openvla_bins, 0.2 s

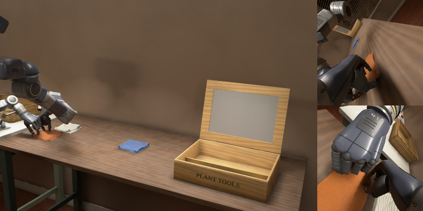R -716 152 2103, 14 95 27, -88 -1 48, 18, tips 15 24 124, 15 70 126, 6 43 74, -10 40 66, -21 39 59. L -760 170 2031, 24 88 40, -86 0 51, 18, tips 15 -24 124, 15 -70 125, 6 -44 74, -10 -40 66, -22 -39 60. Base. Camera 1538, 2 -97 -25

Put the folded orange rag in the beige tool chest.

128 133 129 128 128 128 47 128 128 128 128 128 128 128 128 128 128 128 128 128 128 128 129 133 129 127 128 127 49 128 128 128 128 128 128 128 128 128 128 128 128 128 128 128 128 128 128
